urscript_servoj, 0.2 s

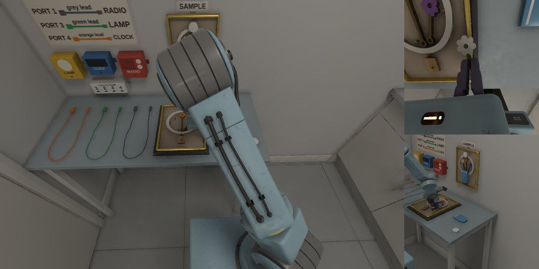R joints -46 37 -36 121 -112 -22 -41, 527 143 71, 31 3 -95, 13 -99 1, 4. Torso joints 490. Camera 16 181 671, 62 -3 -78, -5 -100 0
servoj([-0.8035, 0.6511, -0.6301, 2.1093, -1.9537, -0.3822, -0.7203])
rq_move(239)
set_torso([0.490])

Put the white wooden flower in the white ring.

servoj([-0.8828, 0.7349, -0.6832, 1.9632, -2.0118, -0.4913, -0.5450])
rq_move(255)
